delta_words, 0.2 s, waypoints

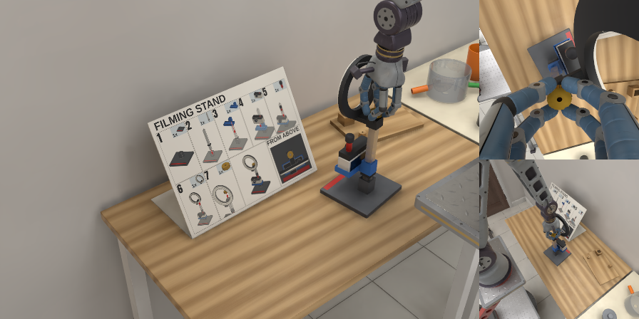R 306 772 1202, -5 100 5, -38 -7 92, 5, tips 19 -10 146, 18 11 147, -18 10 146, -18 -9 146. Camera 1030, -1 60 80, 100 2 0

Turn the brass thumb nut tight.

R right 0 tipaway 1 ccw 16 tipright 1 open 2t500498500i500501500m500502500r500498500
